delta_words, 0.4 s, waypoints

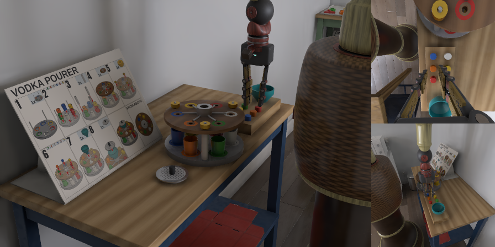R 216 535 1382, 0 100 -1, -88 0 47, 30. Camera 1448, 0 41 91, 100 1 0

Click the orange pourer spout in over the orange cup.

R left 2 down 26 near 1 tipaway 0 close 17
